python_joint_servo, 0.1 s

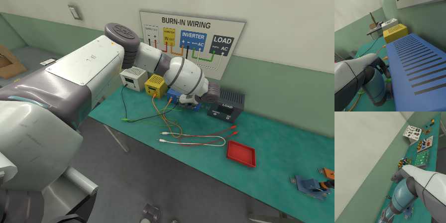R joints -7 9 70 144 71 -58 69, 361 -540 302, 87 45 -19, 43 -89 -13, 119, tips 21 -14 152, 30 130 154, 6 130 155. L joints 114 24 -118 94 -106 98 -6, 714 146 32, 15 3 -99, 14 -99 -1, 4, tips 23 -41 132, 27 -76 135, 9 -55 82. Torso joints 470. Base. Head 26 51. Camera 190 33 624, 57 28 -77, 44 -90 0
right.servo_j([-0.115, 0.163, 1.220, 2.515, 1.233, -1.018, 1.213])
right.gripper.move(0.119)
right.move_thumb(0.021, -0.014, 0.152)
right.move_index(0.030, 0.130, 0.154)
right.move_middle(0.006, 0.130, 0.155)
left.servo_j([1.992, 0.420, -2.061, 1.641, -1.851, 1.704, -0.106])
left.gripper.move(0.004)
left.move_thumb(0.023, -0.041, 0.132)
left.move_index(0.027, -0.076, 0.135)
left.move_middle(0.009, -0.055, 0.082)
torso.move(0.470)
base.move(0.000, 0.000, 0.000)
head.move(0.453, 0.886)

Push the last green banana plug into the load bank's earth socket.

left.servo_j([1.997, 0.423, -2.059, 1.647, -1.848, 1.708, -0.105])
left.move_thumb(0.024, -0.041, 0.133)
left.move_middle(0.009, -0.054, 0.090)
